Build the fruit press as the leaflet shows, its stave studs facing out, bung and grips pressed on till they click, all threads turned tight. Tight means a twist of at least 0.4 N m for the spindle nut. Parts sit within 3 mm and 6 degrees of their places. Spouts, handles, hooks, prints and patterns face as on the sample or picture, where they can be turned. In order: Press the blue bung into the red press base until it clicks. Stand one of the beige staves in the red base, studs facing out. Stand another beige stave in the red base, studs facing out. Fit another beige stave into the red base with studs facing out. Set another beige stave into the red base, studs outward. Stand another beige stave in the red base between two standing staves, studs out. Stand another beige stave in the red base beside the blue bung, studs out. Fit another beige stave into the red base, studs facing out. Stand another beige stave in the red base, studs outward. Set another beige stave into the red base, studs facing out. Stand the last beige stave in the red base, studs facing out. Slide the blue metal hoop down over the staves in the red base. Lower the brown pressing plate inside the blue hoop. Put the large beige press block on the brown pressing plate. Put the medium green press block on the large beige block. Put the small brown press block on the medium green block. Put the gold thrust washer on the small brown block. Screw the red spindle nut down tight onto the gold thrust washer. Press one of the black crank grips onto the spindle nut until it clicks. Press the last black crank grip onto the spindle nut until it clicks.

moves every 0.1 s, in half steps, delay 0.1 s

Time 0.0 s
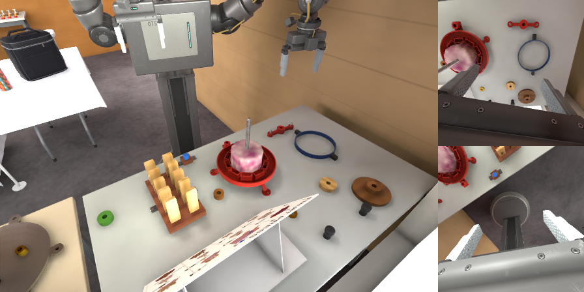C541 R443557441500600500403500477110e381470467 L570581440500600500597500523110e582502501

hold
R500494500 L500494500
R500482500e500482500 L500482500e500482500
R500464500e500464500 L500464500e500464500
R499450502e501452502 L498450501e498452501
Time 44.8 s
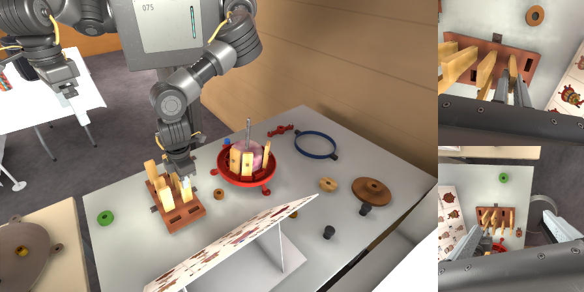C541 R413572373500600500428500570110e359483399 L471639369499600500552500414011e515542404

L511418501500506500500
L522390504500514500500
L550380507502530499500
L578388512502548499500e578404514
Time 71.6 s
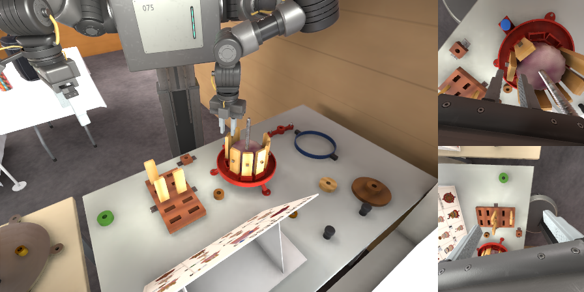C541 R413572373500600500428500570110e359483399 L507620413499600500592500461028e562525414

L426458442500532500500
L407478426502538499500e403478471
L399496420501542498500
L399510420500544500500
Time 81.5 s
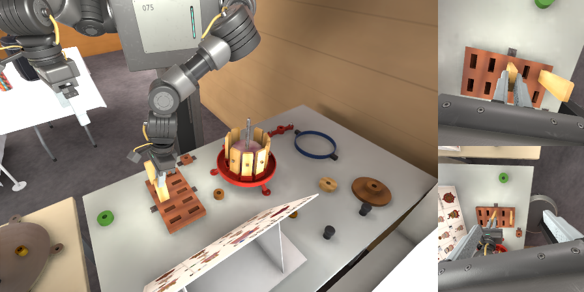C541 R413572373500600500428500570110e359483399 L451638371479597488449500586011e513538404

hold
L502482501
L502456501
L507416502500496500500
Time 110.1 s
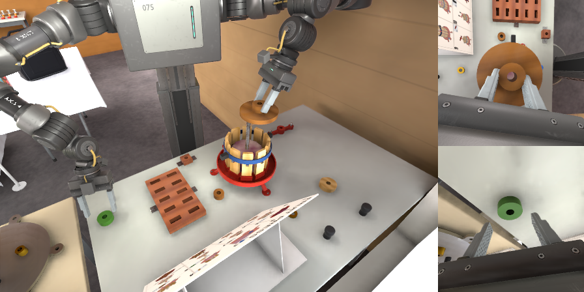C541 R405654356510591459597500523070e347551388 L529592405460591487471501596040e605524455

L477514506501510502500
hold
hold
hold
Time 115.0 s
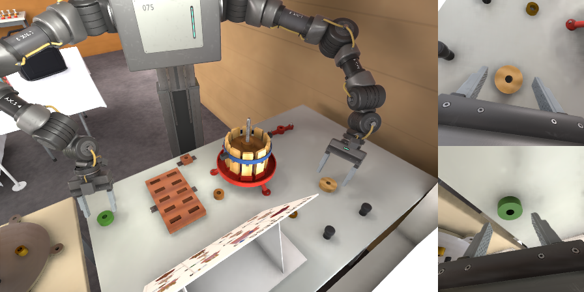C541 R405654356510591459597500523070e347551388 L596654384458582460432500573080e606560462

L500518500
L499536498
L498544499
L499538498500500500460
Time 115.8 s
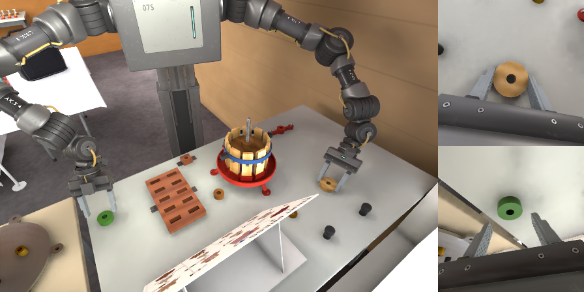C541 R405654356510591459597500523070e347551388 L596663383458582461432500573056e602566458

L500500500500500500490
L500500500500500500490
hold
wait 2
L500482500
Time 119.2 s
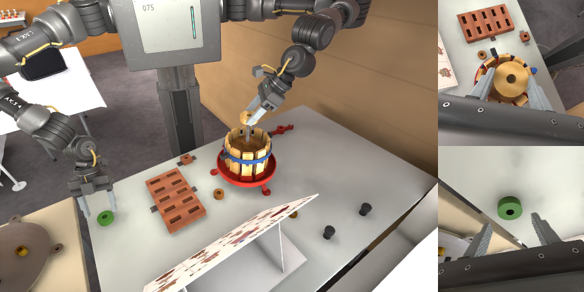C541 R405654356510591459597500523070e347551388 L523603406442581502503500600055e604535452

L500582500e494542493
L502580499e494542493
L501566502
L500546500
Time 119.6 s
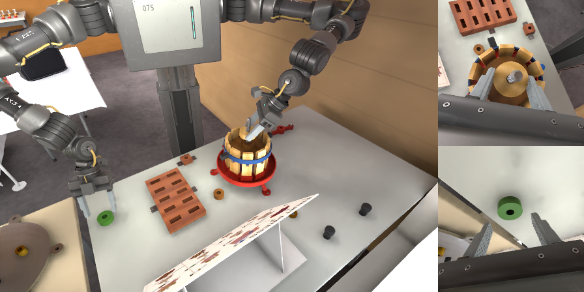C541 R405654356510591459597500523070e347552388 L523619406442581502503500600055e603542450

L500526500
L500510500499500498514
hold
hold
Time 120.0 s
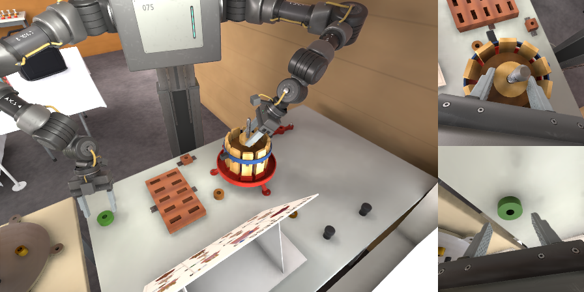C541 R405654356510591459597500523070e347551388 L523624406442582502503500600055e602546449

hold
L500500500
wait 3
R502518499 L501482502
R503534497 L502464501
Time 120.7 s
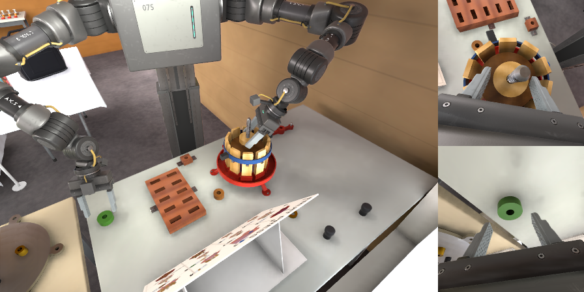C541 R405654356510591459597500523070e347551388 L523624406443582502503500600069e602546449

R502542499 L511446501
R500538500500500500460 L523446502
R500524500498500501460 L557470505
R500512500500500500460 L591504508
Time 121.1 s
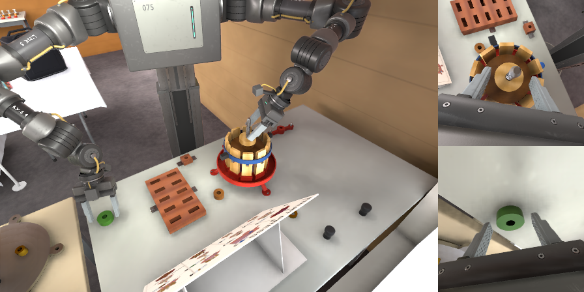C541 R405662356509591459597500523070e349556388 L526615406443582502503500600069e604541452

R502502499500500500460 L613536511
R502500501500500500460 L619554511
R500500500500500500490 L615564510e513508532
R498500501500500500490 L604562509500500500500
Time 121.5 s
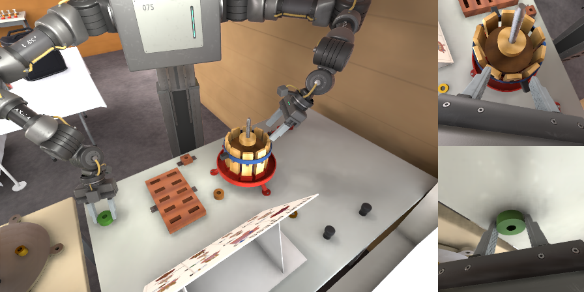C541 R405663356509591459597500523046e350558388 L546620408442582502503500600069e609541462

R498500501500500500490 L576548506
R500498500 L551534505
L524518504
hold
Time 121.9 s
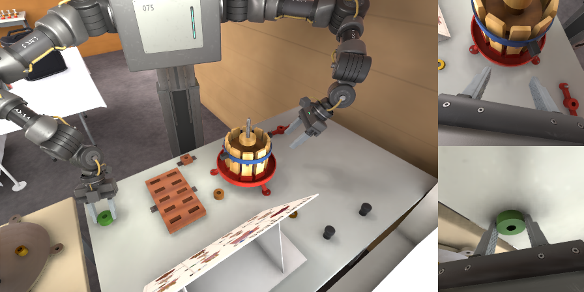C541 R405663356509591459597500523046e350558388 L563630409442581502503500600069e610543465

hold
hold
hold
R500500500
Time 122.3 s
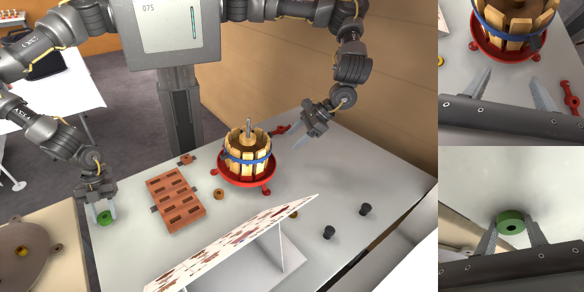C541 R405663356509591459597500523046e350558388 L564631410442582502503500600069e610543465

hold
hold
R502482501500498500500
R509460504500496500500
R535432513499488498500
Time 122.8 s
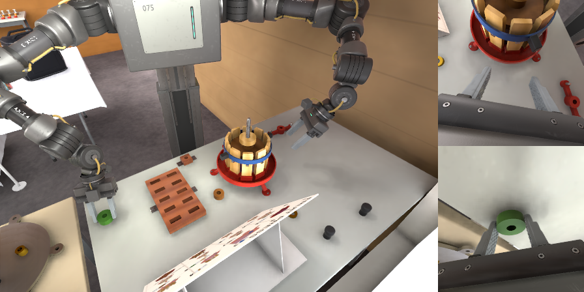C541 R406661356510591459597500523046e349557388 L564631410442582502503500600069e610543465

R563416526500476500500e521448480
R591410535500466500500e543442469
R604416540501462502500 L502500499
R612422544500460500500
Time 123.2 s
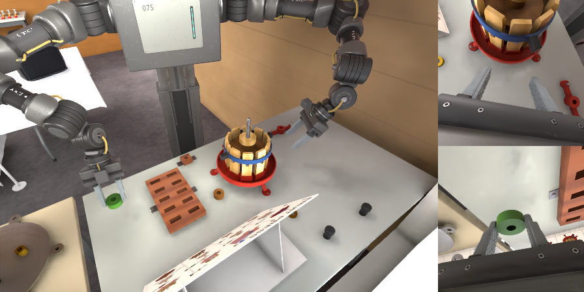C541 R419645361517590461592500540046e353548384 L564630410442582502503500600069e610543465

R616426545500458500500
R617430547500456500500e589448469
R619432548500456500500
R620436550502456501500
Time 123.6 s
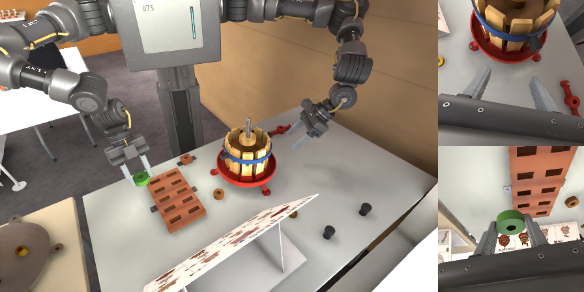C541 R443630370528590468576500566046e368538377 L564630410442582502503500600069e610543465

R622436552502456499500
R620438550500456500500
R620440550500456500500e599456498
R622442552500454500500e599452504
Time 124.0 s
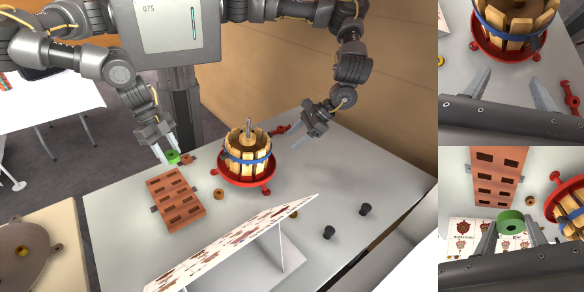C541 R467617381536591478552500585046e388529374 L564630410442582502503500600069e610543465

R622444552500454500500
R623448553500454500500
R622448552500454500500
R620452552501454498500
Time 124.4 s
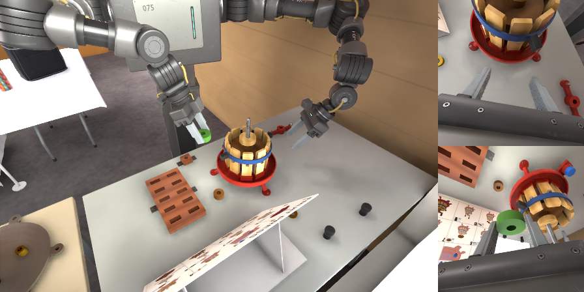C541 R492606392540591490522501598046e409520376 L564631410442582502503500600069e610543465

R623454553501454498500e596474532
R618460553499454498500
R611470548500458500500
R583488537500468500500
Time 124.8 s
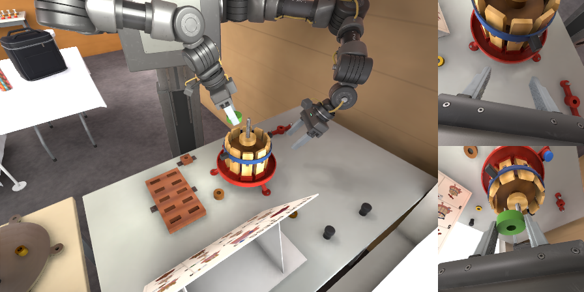C541 R516597402542591504489500599046e428515383 L564630410442582502503500600069e610543465

R551504521499480498500
R521508507499492498500
hold
hold
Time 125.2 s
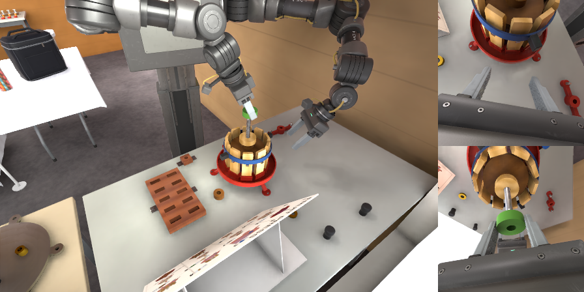C541 R526598406541591510477500597046e439516387 L564631410442582502503500600069e610543465

hold
hold
R500512500
R498524501
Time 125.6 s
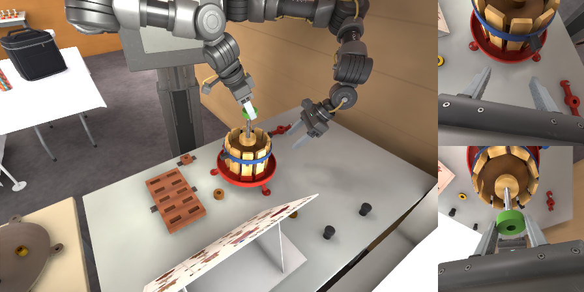C541 R526597406541591509477500597046e439516387 L564630410442582502503500600069e610543465

R498534501
R498542501
R500564500
R500580500
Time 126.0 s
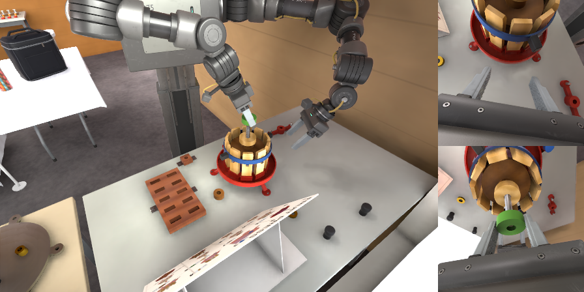C541 R526605406541591510477500597046e440520387 L564630410442582502503500600069e610543465

R500576500
R498556501
R498530501
R498514501500500500513
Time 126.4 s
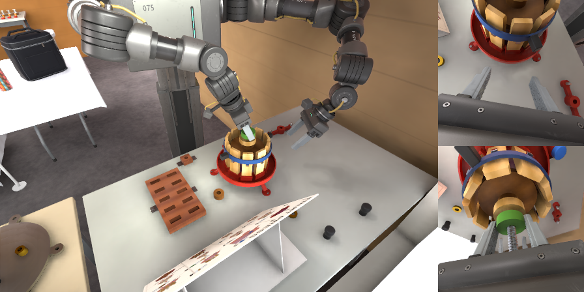C541 R526619406541591510477500597046e442531386 L564631410442582502503500600069e610543465

hold
hold
hold
hold
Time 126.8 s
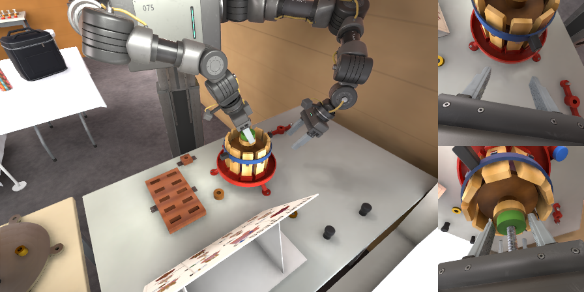C541 R526620406541591510477500597059e442532386 L564631410442582502503500600069e610543465

hold
R500482500
R498462501
R489444499500498500500
R477438498500492500500
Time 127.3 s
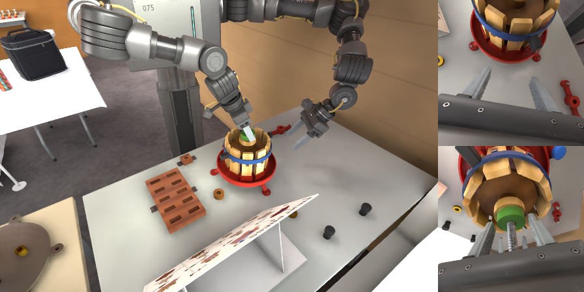C541 R526617406541591510477500597059e441530386 L564631410442582502503500600069e610543465

R446460492500482500500
R418494481500474500500
R405538464500468500500e420508466
R411566448502464499500
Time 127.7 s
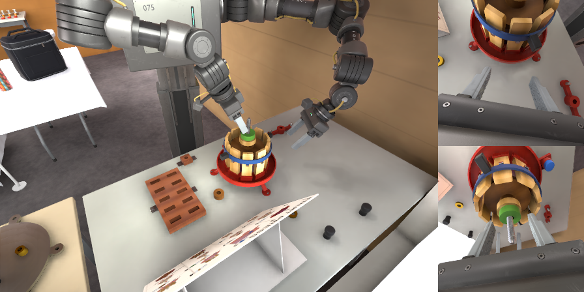C541 R516609405540591514467500594059e432523382 L564631410442582502503500600069e610543465

R429588439502464499500
R450596431500466500500
R470604427500470500500
R482606428500474500500
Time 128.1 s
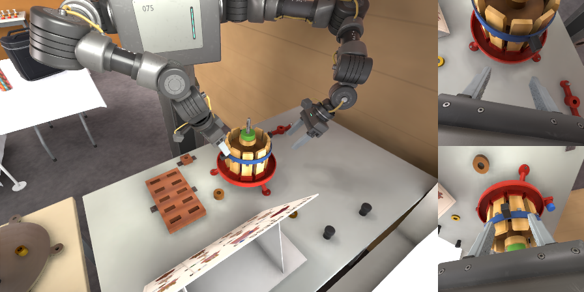C541 R501625393536591523445500583059e421532378 L564630410442582502503500600069e610543465

R491608438500480500500
R494604450498486501500
R500582469498492501500
R500556485498496501500
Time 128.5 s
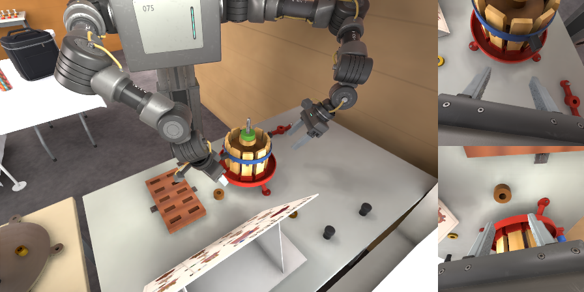C541 R499647380531590529433500574059e427547380 L564631410442582502503500600069e610543465

R501526498
hold
hold
R502516499
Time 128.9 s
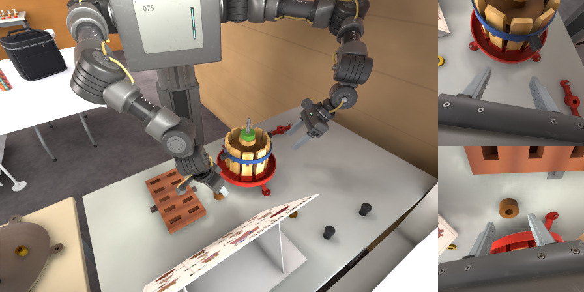C541 R499654378531591529431500573059e430553382 L564630410442582502503500600069e610543465

R502534499
R502544501
R500538500500500500460e508540514
R500526500500500500460
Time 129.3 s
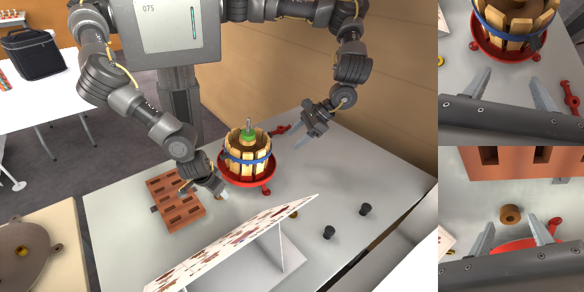C541 R499659378531591529432500573059e432557384 L564631410442582502503500600069e610543465

R500512500500500500460
R500502500499500498460
R501500502500500500464
hold
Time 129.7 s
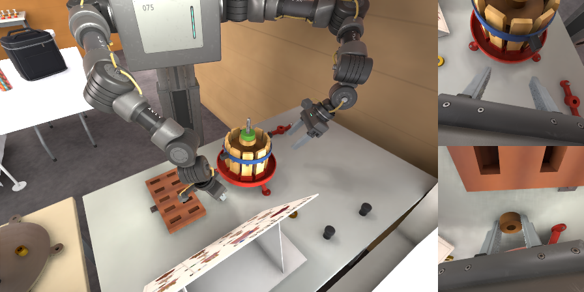C541 R499663378531591529431500573034e433561385 L564630410442582502503500600069e610543465

R500500500
hold
hold
hold
R500482500
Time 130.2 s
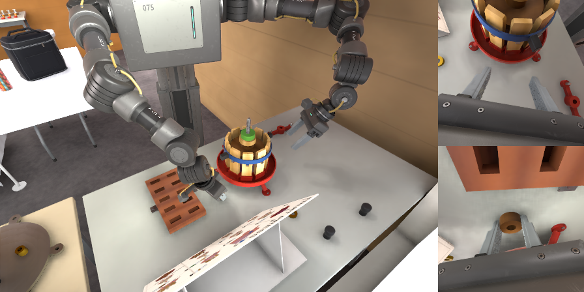C541 R499663378531591529431500573034e433561385 L564630410442582502503500600069e610543465

R500462500
R500426500
R498396501
R504376505
